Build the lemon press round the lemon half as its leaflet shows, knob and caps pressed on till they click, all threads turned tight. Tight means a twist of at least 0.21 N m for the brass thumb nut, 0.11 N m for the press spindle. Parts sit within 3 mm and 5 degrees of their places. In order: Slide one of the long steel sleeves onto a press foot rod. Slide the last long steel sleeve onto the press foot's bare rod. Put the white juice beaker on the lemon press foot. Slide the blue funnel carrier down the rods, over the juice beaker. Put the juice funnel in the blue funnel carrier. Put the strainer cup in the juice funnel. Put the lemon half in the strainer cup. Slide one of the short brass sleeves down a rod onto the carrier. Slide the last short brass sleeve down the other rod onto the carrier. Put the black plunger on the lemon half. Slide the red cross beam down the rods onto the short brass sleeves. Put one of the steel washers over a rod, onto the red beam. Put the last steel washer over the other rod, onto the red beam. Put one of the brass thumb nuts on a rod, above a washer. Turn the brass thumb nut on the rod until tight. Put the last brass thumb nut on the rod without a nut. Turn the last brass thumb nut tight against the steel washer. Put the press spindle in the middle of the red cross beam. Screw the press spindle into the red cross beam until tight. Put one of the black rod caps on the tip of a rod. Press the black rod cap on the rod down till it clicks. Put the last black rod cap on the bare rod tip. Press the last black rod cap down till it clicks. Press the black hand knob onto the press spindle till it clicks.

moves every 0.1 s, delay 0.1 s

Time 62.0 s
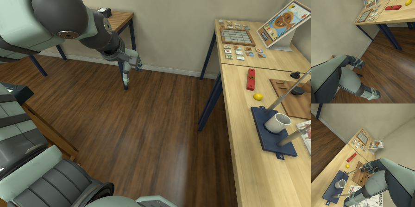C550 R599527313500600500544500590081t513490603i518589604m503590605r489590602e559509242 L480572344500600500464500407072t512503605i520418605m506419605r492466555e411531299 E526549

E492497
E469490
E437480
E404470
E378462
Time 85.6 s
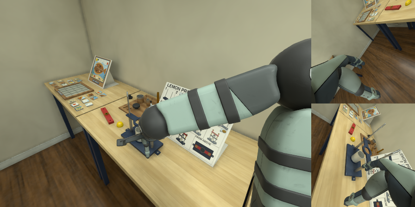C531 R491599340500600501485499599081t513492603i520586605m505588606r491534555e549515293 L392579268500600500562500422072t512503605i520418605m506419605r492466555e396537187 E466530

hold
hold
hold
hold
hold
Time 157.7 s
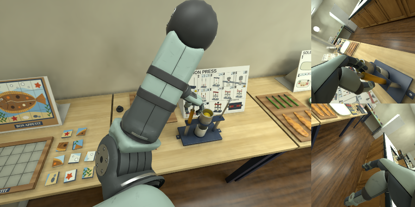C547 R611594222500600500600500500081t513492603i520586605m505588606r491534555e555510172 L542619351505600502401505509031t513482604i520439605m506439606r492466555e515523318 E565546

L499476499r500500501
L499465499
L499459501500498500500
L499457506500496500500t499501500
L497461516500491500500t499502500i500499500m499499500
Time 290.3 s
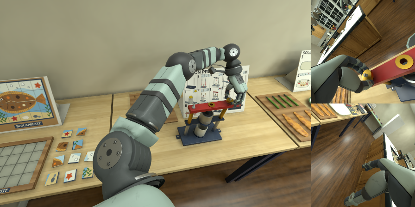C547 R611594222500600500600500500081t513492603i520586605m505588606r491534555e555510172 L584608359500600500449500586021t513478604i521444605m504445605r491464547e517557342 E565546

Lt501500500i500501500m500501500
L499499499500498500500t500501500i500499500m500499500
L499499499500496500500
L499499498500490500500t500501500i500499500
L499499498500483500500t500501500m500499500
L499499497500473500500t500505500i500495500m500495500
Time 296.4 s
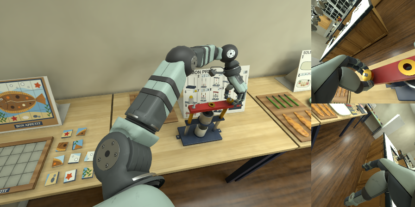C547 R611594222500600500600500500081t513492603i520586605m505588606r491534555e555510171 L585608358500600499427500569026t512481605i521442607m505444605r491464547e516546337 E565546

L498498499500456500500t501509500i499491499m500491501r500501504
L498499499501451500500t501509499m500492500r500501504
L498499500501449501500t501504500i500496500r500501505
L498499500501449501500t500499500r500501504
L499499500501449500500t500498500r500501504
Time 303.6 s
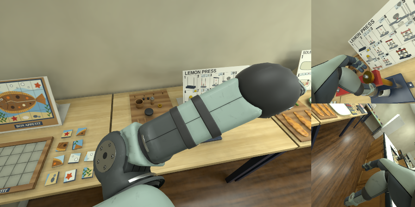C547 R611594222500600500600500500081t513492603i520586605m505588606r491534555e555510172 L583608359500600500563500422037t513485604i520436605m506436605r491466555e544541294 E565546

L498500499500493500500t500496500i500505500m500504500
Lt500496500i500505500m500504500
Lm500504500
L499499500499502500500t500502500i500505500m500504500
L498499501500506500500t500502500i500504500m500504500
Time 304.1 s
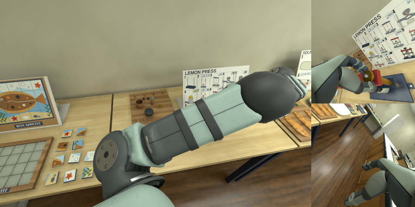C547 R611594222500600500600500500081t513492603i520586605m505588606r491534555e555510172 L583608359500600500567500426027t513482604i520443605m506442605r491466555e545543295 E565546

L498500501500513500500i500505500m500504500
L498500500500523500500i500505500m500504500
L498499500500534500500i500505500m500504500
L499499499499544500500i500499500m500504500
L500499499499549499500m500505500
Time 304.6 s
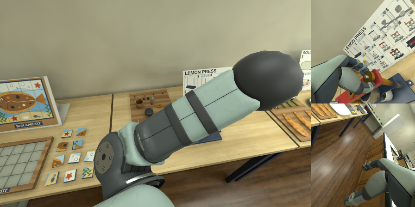C547 R611594222500600500600500500081t513492603i520586605m505588606r491534555e555510172 L583608360499600500510500401026t513485605i520445606m506447605r491466555e537530293 E565546

L500499499500550499500t500492499i499506498m499502499
L501500499500550499500t501484497i499511497m499505497r500500498
L501500499500550500500t501479495i498514496m499508496
L501499499499550500500r500500498
L501499498499550500500t502482495i498514496m500508497r500500498
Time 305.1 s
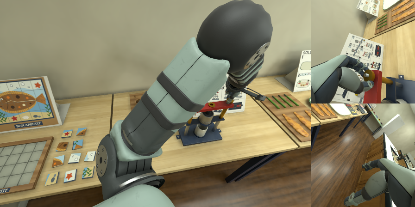C547 R611594222500600500600500500081t513492603i520586605m505588606r491534555e555510172 L583608360499600500431499428020t512480604i520445606m505449604r491466554e522519303 E565546

L500499498500550499500r500500498
L500499497500550499500t503482495r500500498
L500499497500550500500r500500498
L499499496500551500500
L499499496499550500500r500500498
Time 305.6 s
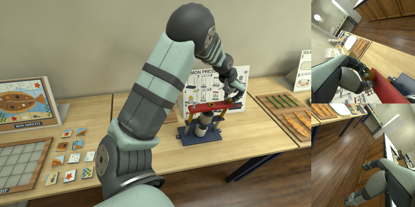C547 R611594222500600500600500500081t513492603i520586605m505588606r491534555e555510171 L584608359500600500401500515020t512480604i520446606m505449605r491466551e514528325 E565546

L499499495499549501500
L498499496500545501500r500499498
L497499496500539500500
L496499498500529500500
L496499499500518500500m500507497r500499498
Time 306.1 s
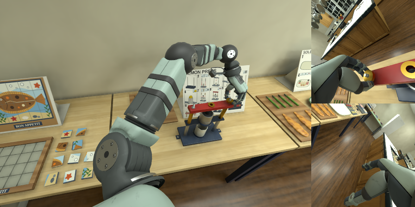C547 R611594222500600500600500500081t513492603i520586605m505588606r491534555e554510171 L584608359500600500444500583020t513480604i520446606m505449605r491465548e516554341 E565546

L495499499500510500500
hold
hold
L496499499t503486496i498512496m500506497
Lt501495499i499505499m500503499
L496499499500497501500t500501500i500501500m500501500
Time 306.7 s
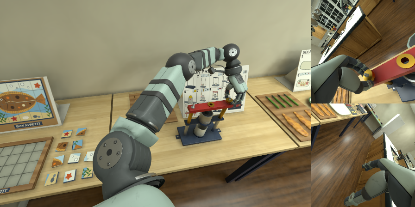C547 R611594222500600500600500500081t513492603i520586605m505588606r491534555e554510172 L584608359501600500449501586020t512479604i520445606m505448605r491464547e517558342 E565546

L496499499500495501500i500500499m500500499
L497500498500489501500t500502500i500500499m500500499
L498500497500481501500
L498499497500472501500t500503500i500499500m500499500
L499499498500463500500t501507500i499494500m500494500r500501502e499450474
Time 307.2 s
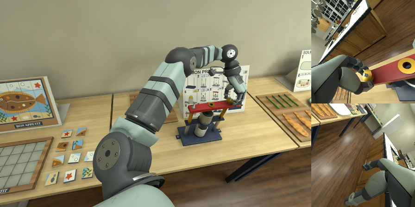C547 R611594222500600500600500500081t513492603i520586605m505588606r491534555e555510171 L584608358500600500432500573025t511482604i521443606m505445605r491464547e517546337 E565546

L499499500500455500500t501510500i499490499m500488499r500502505
L498499501501449500500t501507500m500488499r500502506
L498499501501447500500t500502500m500493500r500501505
L498499501501447501500t500498500i500499500m500499500r500500504e505471460
L499499500501447501500
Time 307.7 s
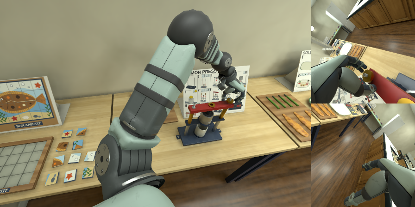C547 R611594222500600500600500500081t513492603i520586605m505588606r491534555e555510172 L584609359500600499402500482044t512489604i520433605m505433605r491466553e517523317 E565546

L499499499501447500500
L499499499501447500500r500500501
L499499499501447500500
L499499499500447500500
L500499499500447500500
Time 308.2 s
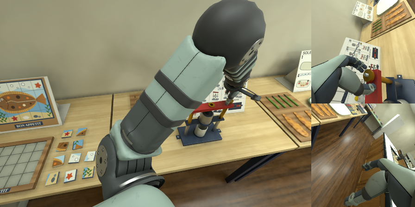C547 R611594222500600500600500500081t513492603i520586605m505588606r491534555e555510173 L583609360500600500454500411041t512488604i520434605m505434605r491466555e528522297 E565546

L500500499501447501500
L500500498501446501500
L500500498500451500500
L499500498500458500500t500499500
L498500498500468500500t500496500i500504500m500503500
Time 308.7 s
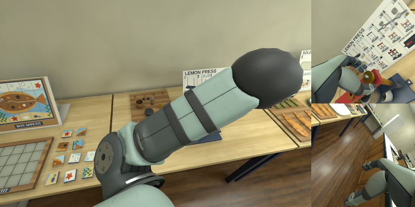C547 R611594222500600500600500500081t513492603i520586605m505588606r491534555e555510172 L583608360500600500554500416041t512488604i520434605m505434605r491466555e542538294 E565546

L499500498500478500500t500495500i500505500m500504500
L498499499500487500500t500495500m500504500
L498500499500494500500t500496500i500505500m500504500
Lt500496500i500505500m500504500
Lm500504500
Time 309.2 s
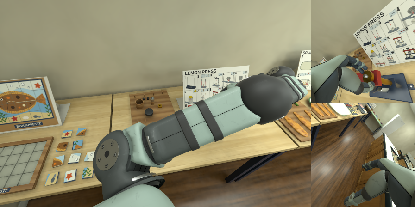C547 R611594222500600500600500500081t513492603i520586605m505588606r491534555e555510172 L583609359500600500573500431030t513482604i520441605m505439605r491466555e546546295 E565546

L498499500500503500500t500501500i500505500m500504500
L498499501500507500500i500505500m500504500
L498499501500516500500i500505500m500504500
L498500500500526500500i500499500m500504500
L498500500500537500500m500504500
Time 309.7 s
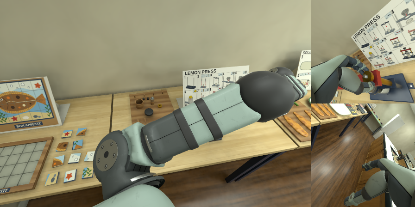C547 R611594222500600500600500500081t513492603i520586605m505588606r491534555e555510172 L583609359500600500559500419026t513484604i520446606m505445605r491466555e542538294 E565546

L498499500500546500500m500504501e476466496
L499499500499549499500t500498500i500501500m501500500
L500499500499550499500t500491499i500505499m500502499r500500499
L501500500500551499500t501484497i499509498m500505497r500500497
L501500500500551499500t500488498i499508498m500504498
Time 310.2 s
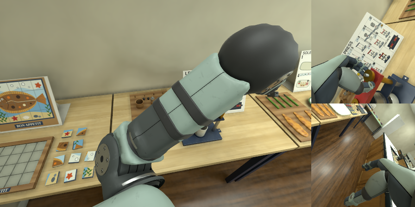C547 R611594222500600500600500500081t513492603i520586605m505588606r491534555e556510172 L583609360499600500473500404024t513482604i520443606m505447605r491466555e528522297 E565546

L501499499500551500500t501488497i499509498m500505498
L501499498500551500500t502488497r500500498
L501499498499551500500r500500498
L501499497499552500500r500500498
L500499496500552499500r500500498
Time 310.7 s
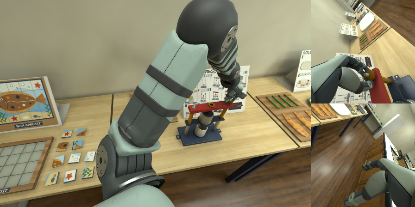C547 R611594222500600500600500500081t513492603i520586605m505588606r491534555e555510172 L584609359499600500402499478022t512480604i520443606m505448605r491466551e516522317 E565546

L500499496500551499500
L500499495499550500500t502487497i498511497m500505498r500499498
L499499495499550500500t502485496m500506497r500499498
L498499495500545500500t503486497m500505498
L498499496501538500500t504484496m500506498r500499498
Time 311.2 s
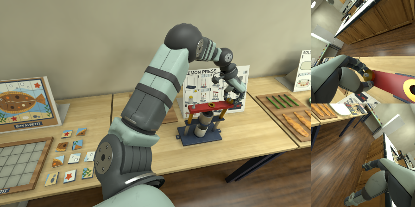C547 R611594222500600500600500500081t513492603i520586605m505588606r491534555e555510171 L584608359500600499420501560021t512480604i520444606m505448604r491465548e515544337 E565546

L497499497500527500500t504482495i498512496m500506497
L496499498500517500500r500499499
L496499497500509501500t502481495i498515496m500509497
Lt502482495i499517495
hold
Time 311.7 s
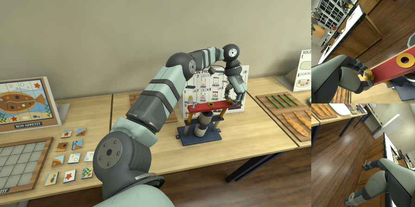C547 R611594222500600500600500500081t513492603i520586605m505588606r491534555e554510172 L584608359500600500449500586021t512479604i519443606m504448605r491464547e517558342 E565546

hold
L496499498t503483495i497515495
Lt502492498i498507498m500504498
Lt501500500i499500500m500501500
L496499498500498500500t500501500i500499500m500499500
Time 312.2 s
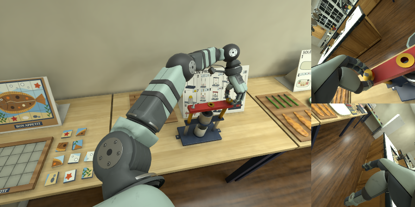C547 R611594222500600500600500500081t513492603i520586605m505588606r491534555e554510172 L584608359500600500449500586022t512479604i521442606m504447606r491464547e517558342 E565546

L496499498500495500500
L497499497500489501500t501501500i500500499m500500499
L499500496499483501500t501502500m500501499
L499500496499473501500t501505500i500496499m500497499r500500501e498462484
L500499498500464501500t500508500i499492499m501490499r500501504e497449474
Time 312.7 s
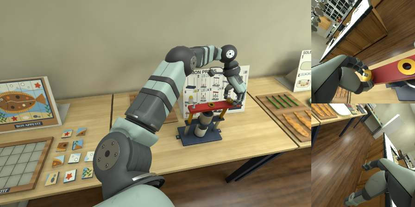C547 R611594222500600500600500500081t513492603i520586605m505588606r491534555e555510171 L584608358500600499423500564029t513482604i521439605m504443605r491464547e516547338 E565546

L499498499501456500500t500508500m502486499
L499499499501452500500t500505500i499496500m501491500r500501504
L498499500501451500500t500501500m501497500r500501504
L498499501501452500500r500501504
L499499501501452500500i500501500r500501504
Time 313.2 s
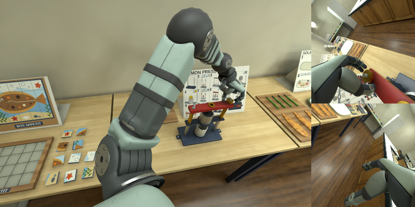C547 R611594222500600500600500500081t513492603i520586605m505588606r491534555e555510172 L584609359500600500401500488042t512488604i520433605m506433605r491466553e516524319 E565546

L499499500500452500500m500501500
L499499499500452500500
L499499498501453500500
L499499498501452501500
L500499498500452501500
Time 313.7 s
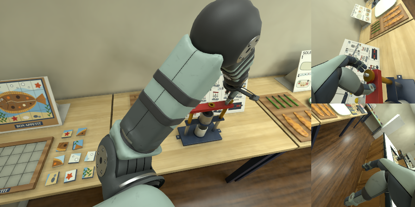C547 R611594222500600500600500500081t513492603i520586605m505588606r491534555e555510173 L583609360500600500458500409041t512488604i520434605m506434605r491466555e526521299 E565546

L500500499500452500500
L499501499500452500500
L499500499500452500500
L499500499501453500500
L499500498501458501500
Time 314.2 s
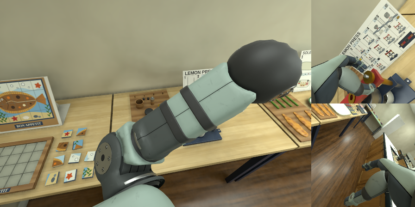C547 R611594222500600500600500500081t513492603i520586605m505588606r491534555e555510172 L583609360500600500546500411041t512488604i520434605m506434605r491466555e540534294 E565546

L499500498500464501500t500499500i500501500m500501500
L499500498500473500500t500495500i500505500m500504500
L498500499500482500500m500505500
L497499499500490500500t500495500i500505500
L498499499500495500500t500496500i500504500m500505500
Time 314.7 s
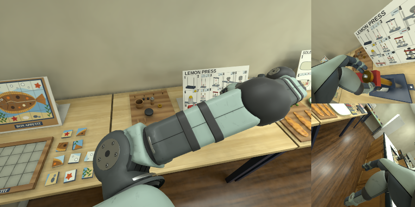C547 R611594222500600500600500500081t513492603i520586605m505588606r491534555e555510172 L583609359500600500576500435032t512483604i520438605m506438605r491466555e547548296 E565546

L498499500t500497500i500504500m500504500
L498500500500501500500t500497500i500504500m500504500
L498500500499504500500t500496500i500504500m500505500
L498499500499508500500t500501500i500504500
L498499501500518500500i500499500m500502500
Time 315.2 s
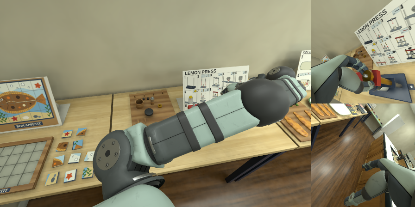C547 R611594222500600500600500500081t513492603i520586605m505588606r491534555e555510172 L583609359500600500573500432025t513481605i520443605m505444605r491466555e546547296 E565546

L498500501500529500500t500493499i500503499m500502499r500500499
L498499500500540500500t501483496i499506498m500504498r500500498
L498499500500548499500t501480495i499508498m499507497e473462496
L497499501500551499500t500480494i499508498m499508497r500500497
L497499501499552499500
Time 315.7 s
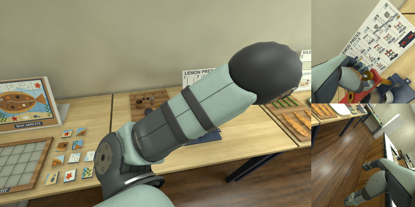C547 R611594222500600500600500500081t513492603i520586605m505588606r491534555e554510172 L583609360500600500493500400021t515479604i520445605m505445605r491466553e534527294 E565546

L498499502499552500500t499482495r500500498
L498499502500552500500t499483495r500500498
L498499502500552499500r500500498
L498499502500552499500
L498499502500552500500t498483495r500499498
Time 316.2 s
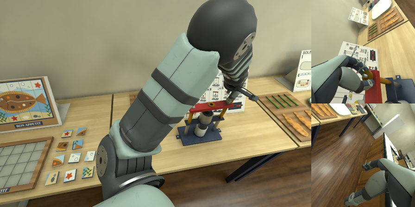C547 R611594222500600500600500500081t513492603i520586605m505588606r491534555e555510172 L584609359500600500418500443021t515479604i520445605m504445605r491466550e519519308 E565546

L499499501500553500500
L499499501500552500500
L500499501500552500500r500499498
L500499500500552500500
L500499500500551500500
